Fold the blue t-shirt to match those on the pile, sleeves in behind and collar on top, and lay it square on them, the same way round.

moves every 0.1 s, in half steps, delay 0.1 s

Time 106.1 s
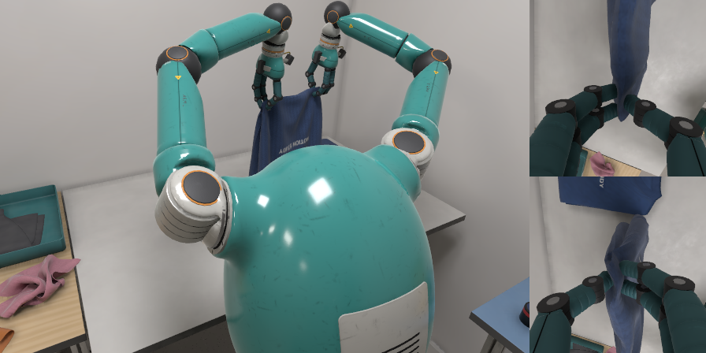C529 R548584548486598517563522426002t500489645i512509646m488508646e613553500 L507582513490597520564522426001t500514645i512494646m488496647e459547452

B503464484
B503463484
B502463484
B502463484
B503463484
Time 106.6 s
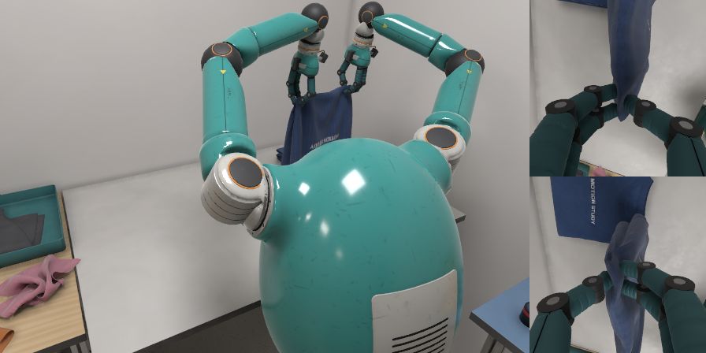C529 R578584557487598518558522422002t500489645i512509646m488508646e641553505 L534582526491597521559522422001t500514645i512494646m488496647e484547469

B503465485
B502466486
B502468486
B502470487
B502473488
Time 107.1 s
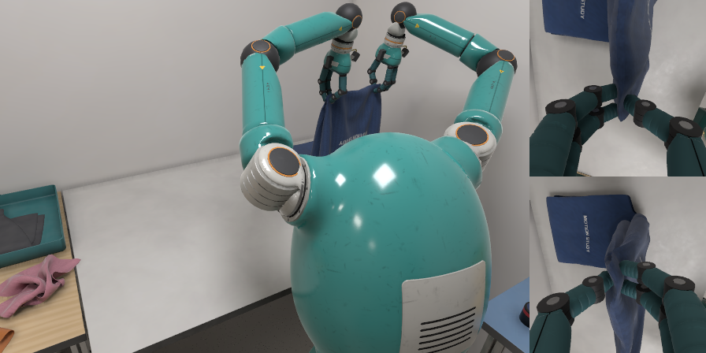C529 R601584563488598518554522419002t500489645i512509646m488508646e659553507 L556582534492597521555522419001t500514645i512494646m488496647e501547478

B502476490
B502479491
B501483493
B501487494
B501491496
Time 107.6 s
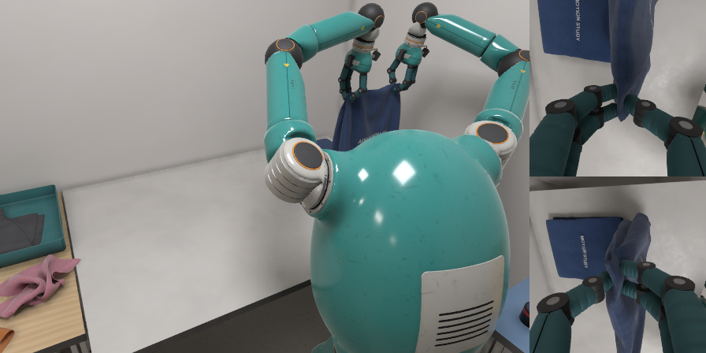C529 R617584566489598519551522417002t500489645i512509646m488508646e674553509 L571582539492597521552522417001t500514645i512494646m488496647e515547486

B500495498
hold
hold
hold
hold
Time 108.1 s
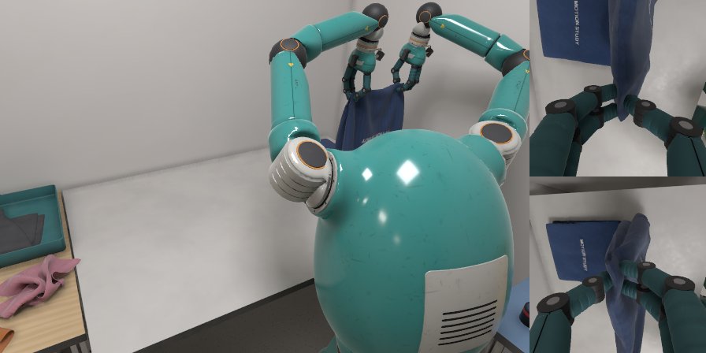C529 R619584566489598519551522417002t500489645i512509646m488508646e677553509 L573582539493597521551522417001t500514645i512494646m488496647e518547487

hold
hold
hold
hold
hold
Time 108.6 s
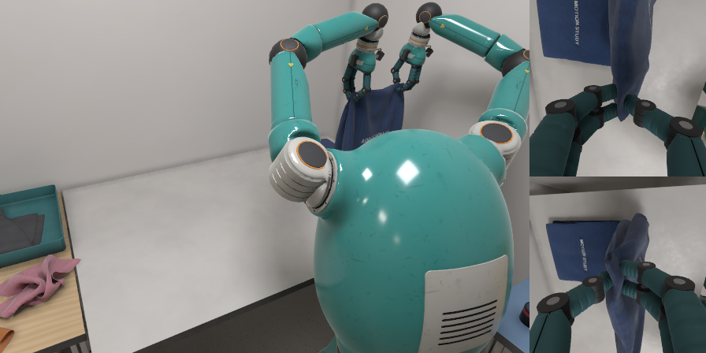C529 R619584566489598519551522417002t500489645i512509646m488508646e677553509 L573582539493597521551522417001t500514645i512494646m488496647e518547487

hold
hold
hold
hold
hold
hold
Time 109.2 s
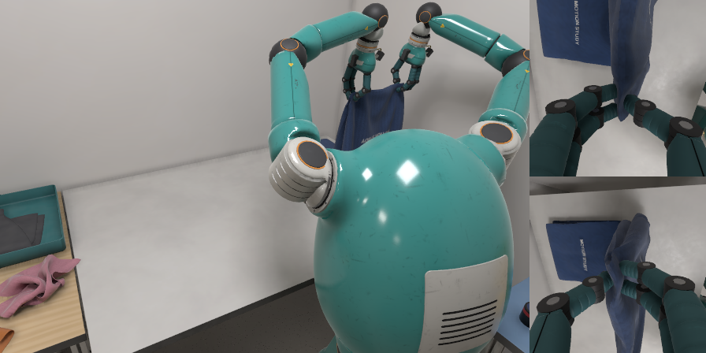C529 R620584566489598519551522417002t500489645i512509646m488508646e678553509 L573582539493597521551522417001t500514645i512494646m488496647e518547487

R510510492497502499500 L504510498496502500500
R517520484494504496500 L507522495493504499500
R516524487492506497500 L507528497490504497500
R510526492492504497500 L506528498490504497500
R504532498495502498500 L500532500
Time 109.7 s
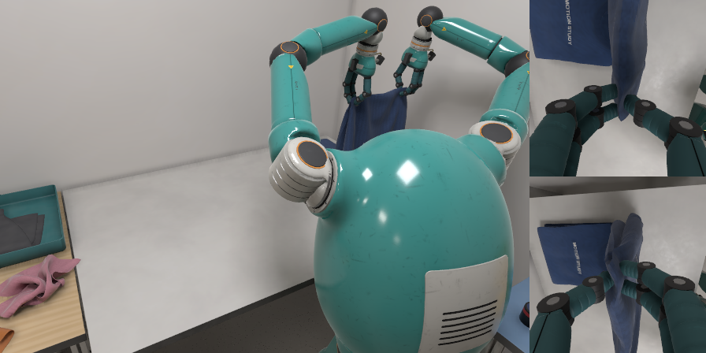C529 R622588564492599515549517414002t500489645i512509646m488508646e680555508 L574587538494599516550516415001t500514645i512494646m488496647e518550489

R499534503497502499500 L499532503497502499500
R498526505 L496526506
R495518509 L495520509
R490512517503500501500 L492512516503500501500
R486510523 L486508525
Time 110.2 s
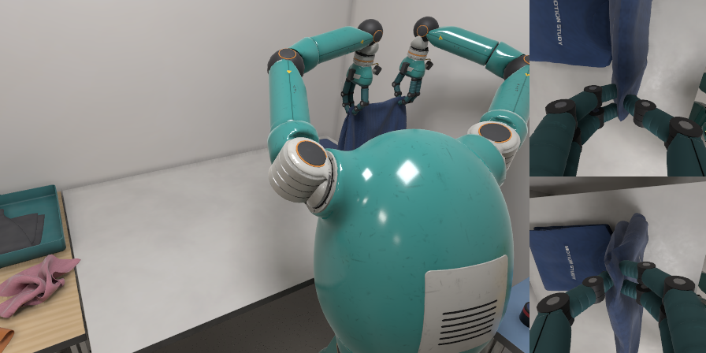C529 R622595565493599513548515414002t500489645i512509646m488508646e679557510 L573594540495599514549515414001t500514645i512494646m488496646e517554490

R482508529503500503500 L483508528504500500500
R481506534505500502500 L480508532505500502500
R482504531505500502500 L480504532505500502500
R483504528505500502500 L483504528505500502500
R483504528506500504500 L483506528507500501500
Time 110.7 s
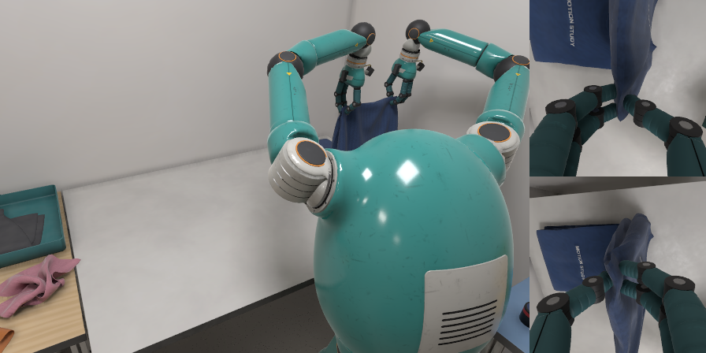C529 R617597574491598517548519415002t500489645i512509646m488508646e674558514 L569596548493598518549519415001t500514645i512494646m488496647e517556491

R485506526506500504500 L485506528507500501500
R485506526506500504500 L483506526507500501500
R485506526506500504500 L485506526507502501500
R485506528508502503500 L485506526507502501500
R485506528508502503500 L485506528507500501500
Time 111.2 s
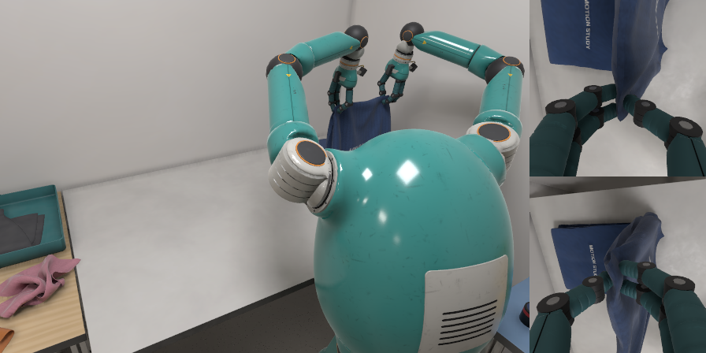C529 R613599581487597522548526416002t500489645i512509646m488508646e670559517 L564598556492597524548525416001t500513645i512494646m488496647e516557492

R485506526506500504500 L485506528507500501500
R485506526506500504500 L485506526507500501500
R485508526508500503500e487496505 L485508526509500501500
R486508523506500504500e489498505 L486508523507500501500
R491502515 L491504515505500502500
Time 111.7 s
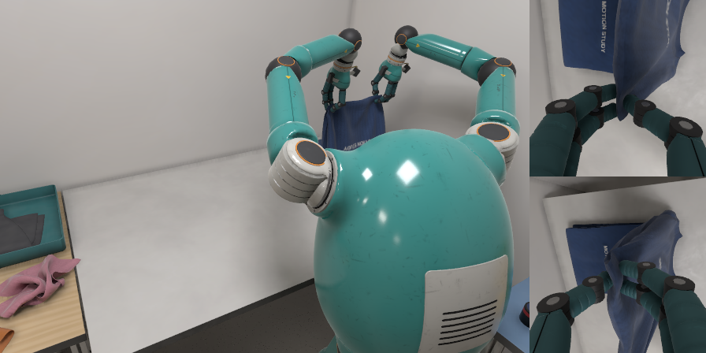C529 R609601589484595528547532418002t500489645i512509646m488508646e667560519 L560600564491595531548531418001t500513645i512494646m488496647e515559492

hold
R502500499502500499500
hold
hold
hold
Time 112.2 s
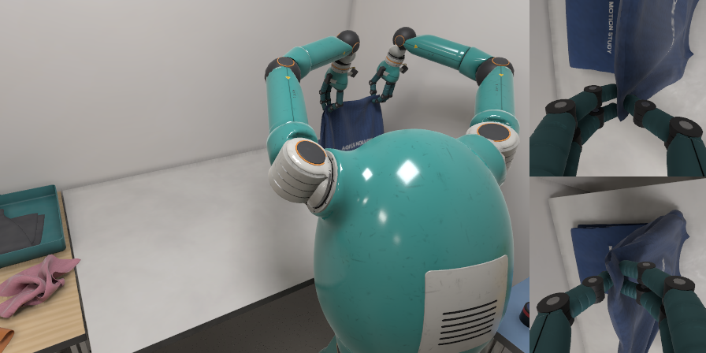C529 R608601590484594529547533418002t500489645i512509646m488508646e666560519 L559600565490594532548533418001t500513645i512494646m488496647e515559492

hold
hold
R499498498
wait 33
R494506511503500501500 L494504511502500499500
R487510522506500504500 L487510521506500500500
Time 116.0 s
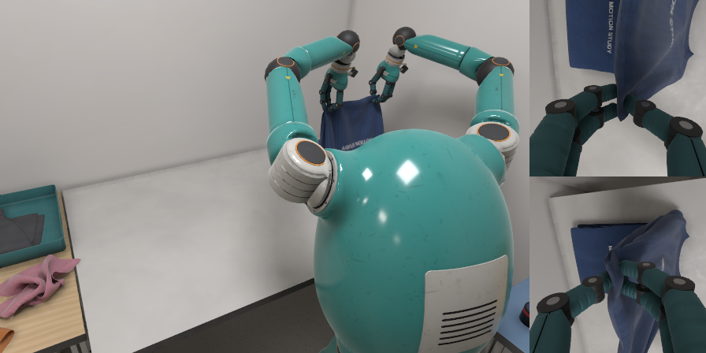C529 R607601591483594530547534418002t500489645i512509646m488508646e666560519 L559600566490594533548533419001t500513644i512494646m488496647e515559492

R485512526506502504500 L485514526507502501500
R485510526506502504500 L485512526507502501500
R485512526509500505500 L486512525509500501500
R486514525509500505500 L485514526510500503500
R486514525506500504500 L486514523507500501500
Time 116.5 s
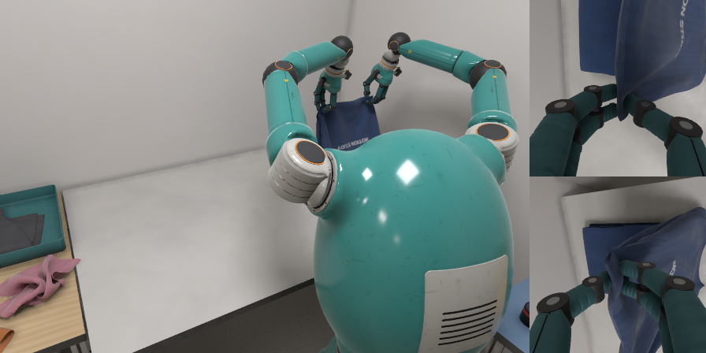C529 R603605597480591535545540420002t500489645i512509646m488508646e663563521 L555603572490592539547539421001t500513644i512494646m488496647e514562493

R486514525506500504500 L486514523507500501500
R486514525508500503500 L486516525509500501500
R486514523508500503500 L486516523509502501500
R486516523509500505500 L486514523509502501500
R487516522509500505500 L486516523509500501500
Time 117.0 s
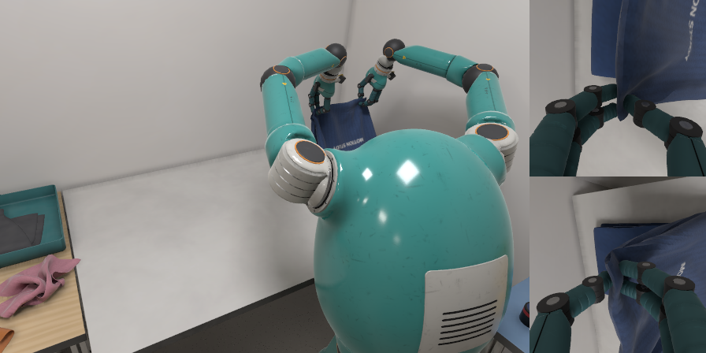C529 R599609605477588542543548424002t500489645i512509646m488508646e660567524 L551608580489588546546546424001t500513644i512494646m488496647e512565494

R487518522506502504500 L487518522507500501500
R487516522506500504500 L489516522507500501500
R493510514 L493510514
hold
hold
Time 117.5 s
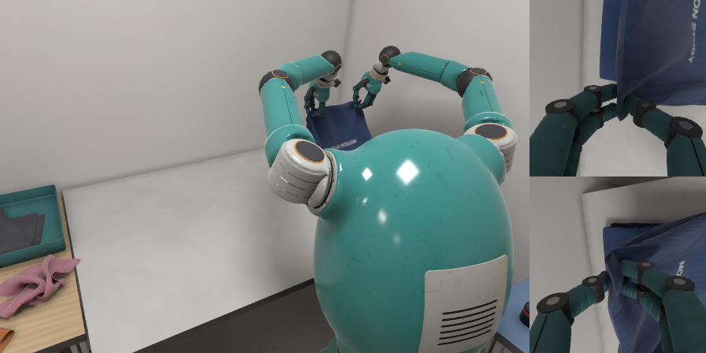C529 R597612609474586545542552426002t500489645i512508645m488508646e658569525 L548611584488586550546549426001t500513644i512494646m488496647e512568495

hold
hold
hold
R500504500 L500504500
R499526503497502499500e502526510 L499524503497500499500e491516510
R499550503496502500500e507560523 L499548503e480538521
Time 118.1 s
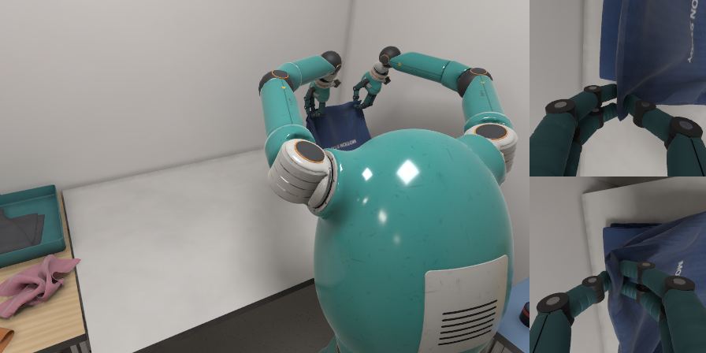C529 R597614609475586545542551425002t500489645i512508645m488508646e658571526 L548613584488586550546549426001t500513644i512494646m488496647e511569495

R499566503496500500500e515580526 L499562503497500499500e471552525
R499542503e518572518 L501542502e473540519
R501530497e515562516 L501532497e480536515
R501522497503500501500e513556512 L500522496e484532513
R501514497503500501500e511554511 L501514497503500501500e485530510
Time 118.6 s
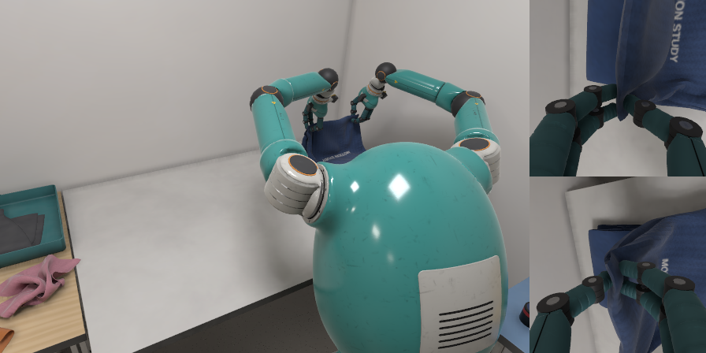C529 R597628610475586544542550425002t500489645i512508645m488508646e662591531 L548627584489587549547548426001t500513644i512494646m488496647e505581501

R501502497503500501500e506550510 L500502500e489524509
R500490500e500526506 L502490499503500501500
Re500504500
hold
hold
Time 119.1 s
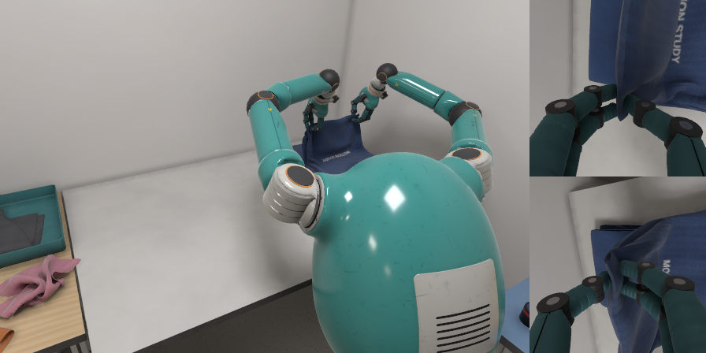C529 R597627609475586545542552426002t500489645i512508645m488508646e662597533 L548626584488585551546550427001t500513644i512494646m488496647e504584501

R500506500
hold
L499502498
hold
hold
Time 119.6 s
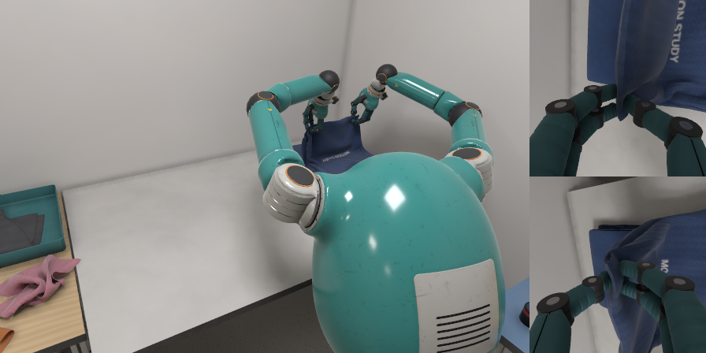C529 R597628609475586545542551425002t500489645i512508645m488508646e663597533 L548627584488586550546550427001t500513644i512494646m488496647e504584502

hold
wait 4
R495506509503500501500 L495506509
R488512518 L488512518503502501500
R487516521503502501500 L485516521504502500500
R487514521503502503500 L487514521
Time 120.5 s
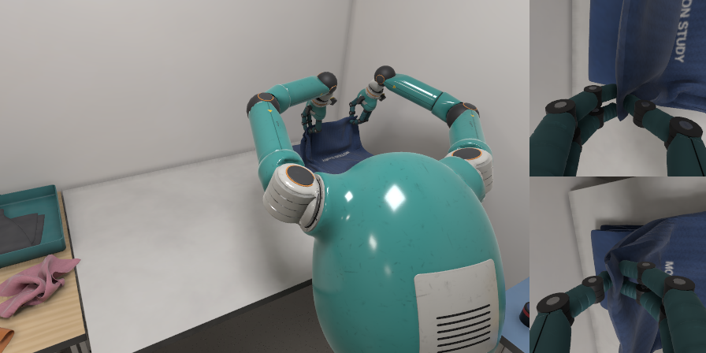C529 R595630612474585546542553426002t500489645i512508645m488508646e660598534 L546629587488585552546551427001t500513644i512494646m488496647e503586502

R489514520503500503500 L488514518504500500500
R489514520503500503500 L489516520
R487516521505500502500 L487516521503500501500
R488516518 L489516520504500500500
R488516518503500501500 L488516518
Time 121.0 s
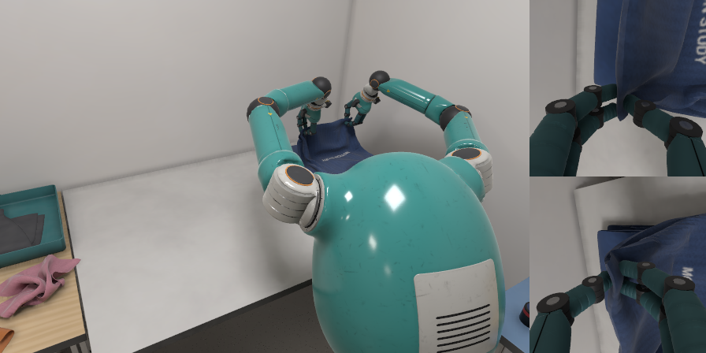C529 R591634618473583549541556428002t500489645i512508645m488508646e656601535 L543633593488583554546553429001t500513644i512494646m488496647e504589503

R488516518503500503500 L488516518504502500500
R489516520 L488516518
R489516520505502502500 L488518518504500498500
R490516517 L490518517504500500500
R490520517503500503500 L490518517504500500500
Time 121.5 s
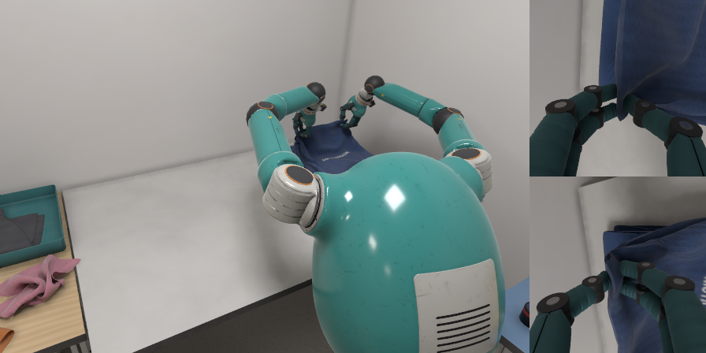C529 R588638623472581551539559429002t500489645i512508645m488508646e652604537 L540638598488581557545555430001t500513644i512494646m488496647e504593503

R490520517503500503500 L490518517504502500500
R490520517505500502500 L490520517504500500500
R489518515 L490518517506500500500
R492518516503500501500 L490520517
R490518517505500502500 L488520518504500498500
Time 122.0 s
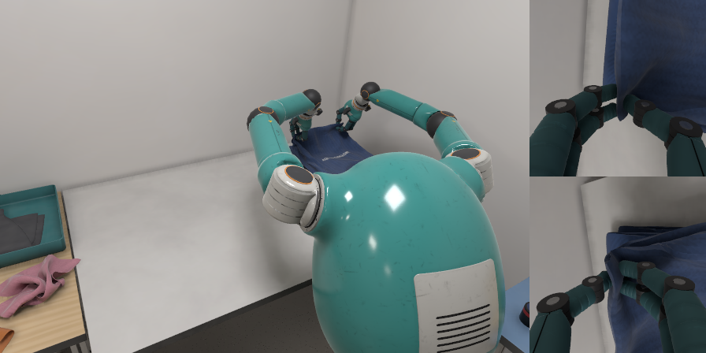C529 R586643627470579553539561431002t500489645i512508645m488507646e649606537 L537642602489579560545558432001t500513644i512494646m488496647e504596504

R490520517505500502500 L490520517504500500500
R490520519503502503500 L490518517504500500500
R490520517503500503500 L490520517504502500500
R490520517503500503500 L490520517504502500500
R490520517503500503500 L490518517504500500500
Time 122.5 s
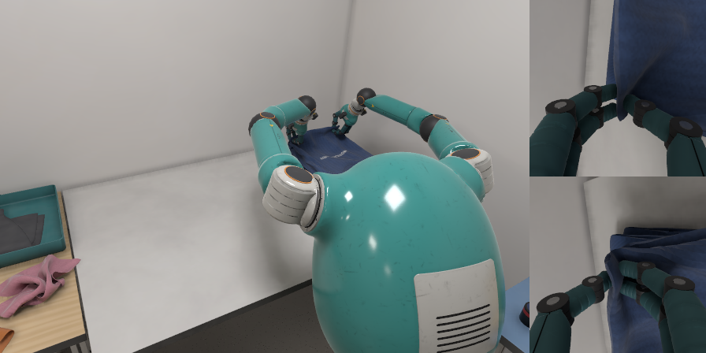C529 R583648632468576556537565433002t500489645i512508645m488507646e644610538 L534648607489577563545560434001t500513644i512494646m488496647e505600505

R490518517 L490518517504500500500
R490518517503500501500 L492520516504500500500
R488518518505500502500 L490520517504500498500
R490520517 L488518518504500498500
R490520517503502501500 L490518517504500500500
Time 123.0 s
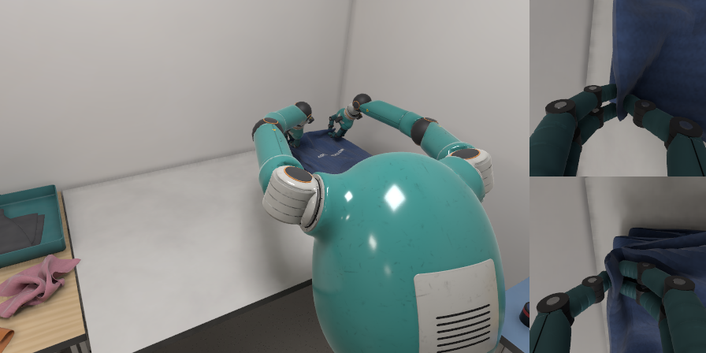C529 R580654638467574558536567436002t500489645i512508645m488507645e636613539 L531653612490575566545562436001t500513644i512494646m488496647e508605505

R490516517503502501500t500531481 L492518516504500500500
R496510510503500501500 L494510511
hold
R500500500m500478488
L500500500
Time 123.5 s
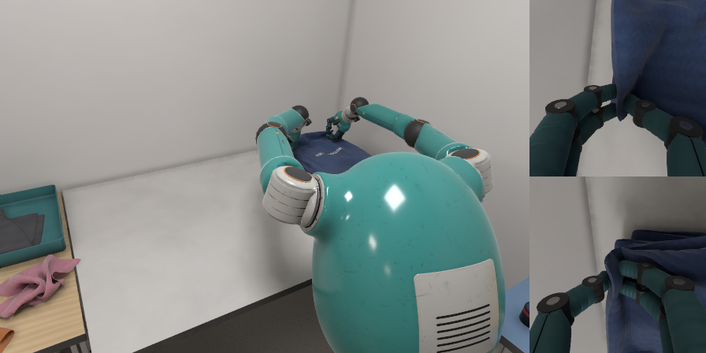C529 R579656640466573560536568436002t500489645i512508645m488507645e632614539 L530656615490573567545564437001t500513644i512494646m488496647e510607506

hold
hold
hold
L498502501
hold
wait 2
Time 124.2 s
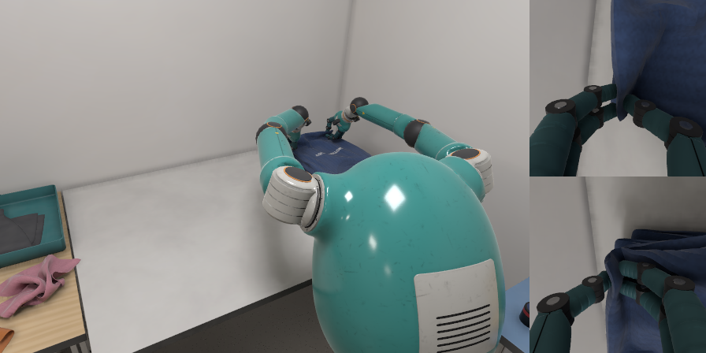C529 R578656640467573560536568436002t500488645i512508645m488507645e632614539 L530656615490573567545564437001t500513644i512494646m488496647e510608506

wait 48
R498504505 L498502505503500501500
R495508509503500501500 L496504510
R494508511505500502500 L494504511504500500500
R494508511505500502500 L494504511507500501500
R494508511503500503500 L494506511
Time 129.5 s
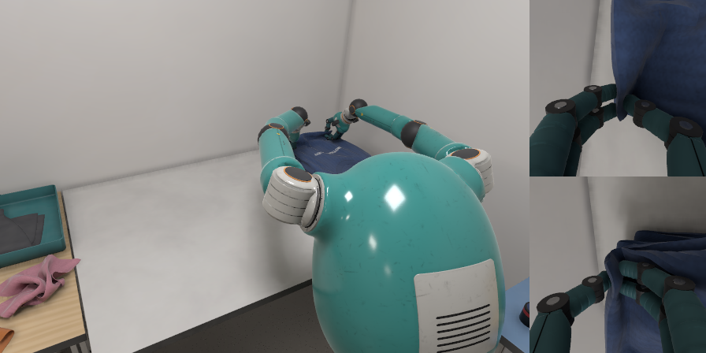C529 R577658642466571561535570438002t500488645i512508645m488507645e629615539 L528657617489571570545566440001t500513644i512494646m488496647e512609506

R494508511503500503500 L496506510504500500500
hold
hold
hold
hold
hold
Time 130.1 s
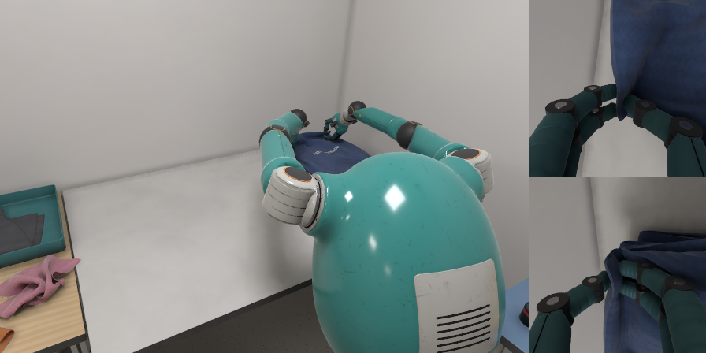C529 R577659644465570562534572439002t500488645i512508645m488507645e626616538 L528657618489570571545567441001t500513644i512494646m488496647e513610506

R499502503
hold
R498500501501500502500
hold
hold
hold
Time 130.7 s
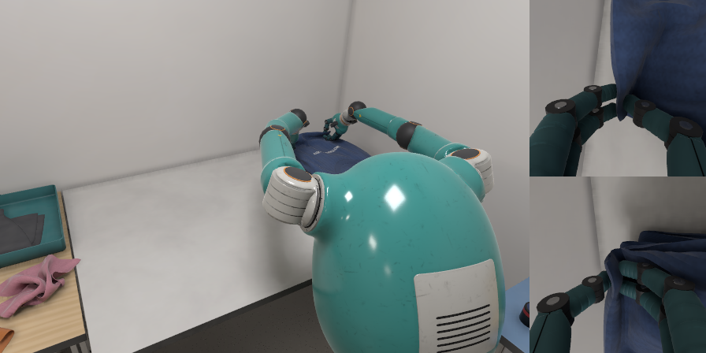C529 R576659644464569563534572440002t500488645i512508645m488507645e626616538 L528657618489570571545567441001t500513644i512494646m488496647e513610506

R499500503 L499500503
Rt500524486i500484492m500484492 L497498503t500478488i500517490m500518489
R497498503t500503496i500503499m500504499 L499496503t500497497i500496498m500496497
R497496503t500482500i500522501m500522501 L498496505t500517501i500476500m500477500
R497494503t500476500i500526501m500527501 L498496505t500523501i500474500m500475500
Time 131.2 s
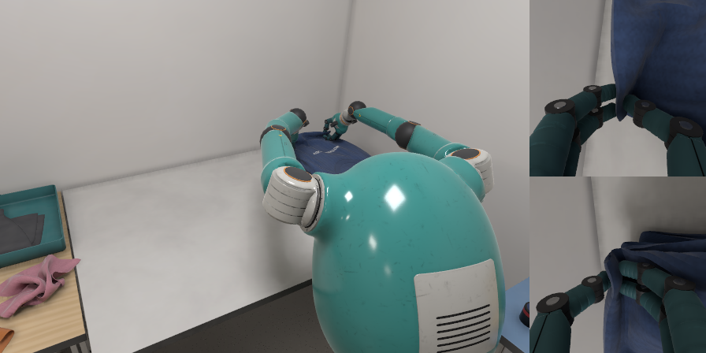C529 R576658644464569563534572440006t500487645i512510645m488510645e624615538 L528657619489570571545567441004t500513643i512491646m488492646e514610506

R498496505t500474501i500527501m500526501 L500496504t500526502i500474500m500472500
R498496505t500488500i500520500 L500496504t500514501i500487500m500485500
R499498503t500497500i500516500m500512500 L497496503t500508501i500495500m500493500
R501498502i500512500 L497494503m500499500
R499498503 L498492505i500501500
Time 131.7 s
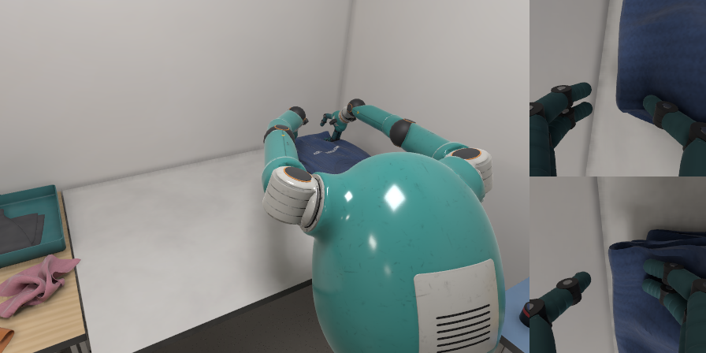C529 R575656646464569563534572440055t500463645i512536646m488535646e619613538 L527655620489570571545567441055t500537645i512465646m488465646e516610506

R499494503 L500488504
R501488502i500505501 L501484502t500501500
R500482500i500503501m500501500 L500478500t500499500
R502476499i500500501m500498500 L499474498t500497500
R503470497i500495500m500495500 L502472495
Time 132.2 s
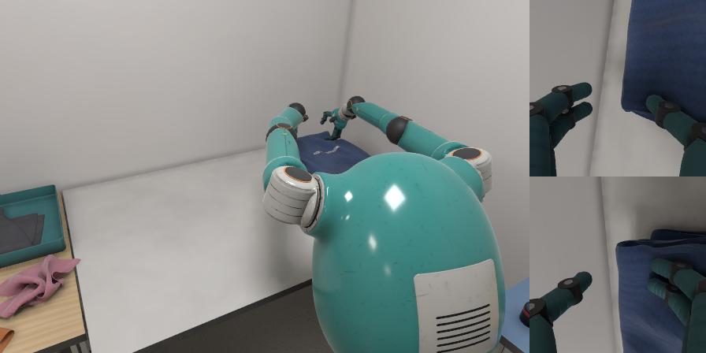C529 R575653646464569563534572440060t500464645i512543647m488540646e618611538 L527651620489570571545567441056t500539646i512465646m488465646e517607506

R505466491i500492500 L505468491
R509462485i500493500 L509464485
R513458479 L513460478
R518456471 L518458469
R522454463 L522454463
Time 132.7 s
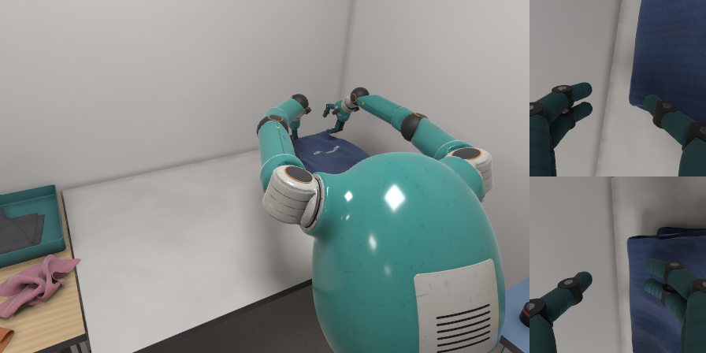C529 R577644643465569563534572440054t500464645i512536647m488535646e630609539 L529642617489569571545567441054t500536646i512465646m488465646e510601505

R527454455i500499500 L527454455
R527458450 L528458452
R517474467 L516474470
L504492490
hold
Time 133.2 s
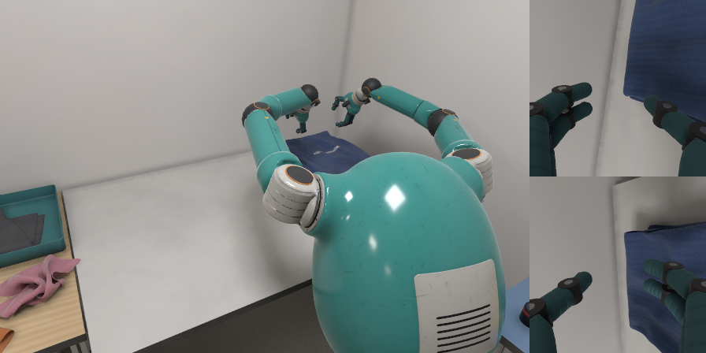C529 R584633632465569563534572440054t500464645i512535647m488535646e649605537 L535631606489569571545568442054t500536646i512466646m488465646e500592502

hold
hold
hold
L502500499
R500498500 L503500501
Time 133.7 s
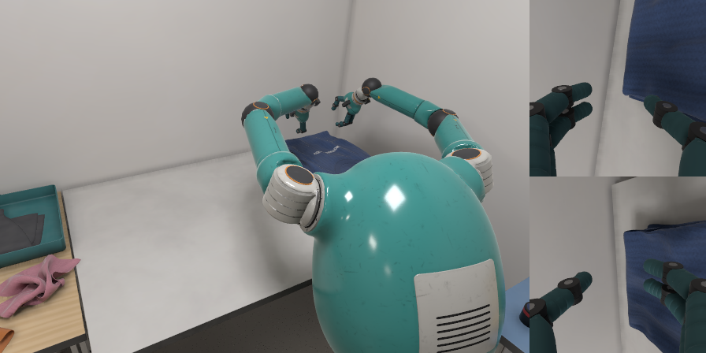C529 R583633632465569563534572439054t500464645i512535647m488535646e649605537 L535631606489569571545567441054t500536646i512465646m488465646e500592502

hold
hold
hold
R507484484494500496500t500496500i500505500m500504500 L510484477491500499500t500504499i500495500m500496500
R513466469486500493500t500487500i500513500m500512500 L521466455482500499500t500512499i500487500m500487500
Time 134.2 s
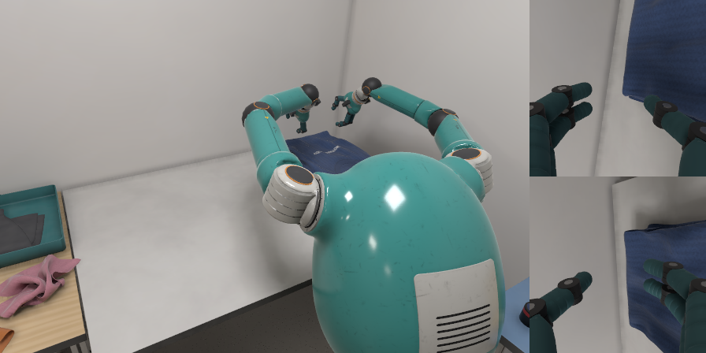C529 R583633631465570562534571439054t500464645i512535647m488535646e650604537 L535631606489570570545567441054t500536646i512465646m488465646e500591502

R517454463484500492500t500479500i500521500m500520500 L523456445480500498500t500520500i500479500m500479500
R517460463484500492500t500475500i500525500m500526500 L521460446480500498500t500525500i500474500m500474500
R516460465485500491500t500473500i500527499m500528500 L520460449480500498500t500527500i500473500m500476500
R515460468485500489500t500480500i500516500m500516501 L520462449480500498500t500520500i500484501m500480500
R516460465483500490500t500488499i500512499m500511499 L522460448482500499500t500512499i500489499
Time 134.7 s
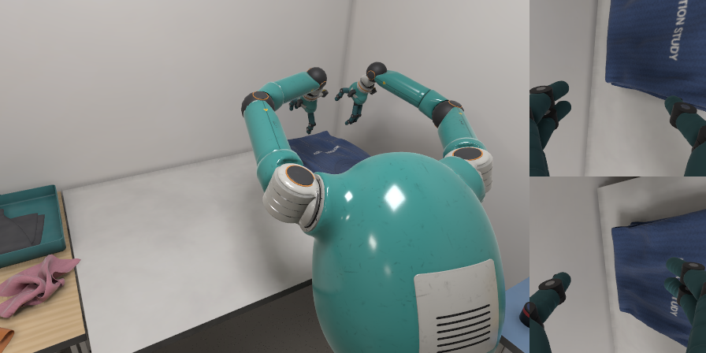C529 R588621621471581551540559430118t500432646i512567647m488568647e650594536 L541620591491582556546554429118t500568646i512433647m488434647e500581500

R515460464484500492500 L522462448482498499500t500504500
R516460465484500492500t500499500 L523460450480498498500t500501500m500499500
R517460467484500492500 L523460450480500498500
R516462465484500492500 L523462450480500498500i500499500
R514462466483500490500 L522462448480500498500
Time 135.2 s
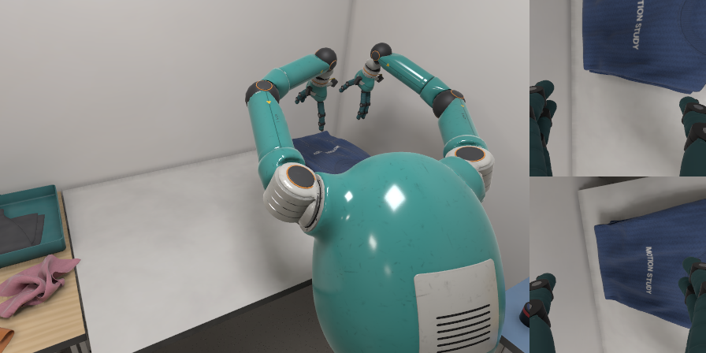C529 R593610611478590538544544422126t500424646i512575646m488574646e648586535 L547609576492591541547539421126t500575646i512427646m488426647e504574498

R516460465483500490500 L522462448480500498500
R516460465485500491500 L521462450481500497500
R516462465485500491500 L523462450482500499500
R515464468485500491500 L520464453482498499500
R509478479490500496500 L512478471488498498500
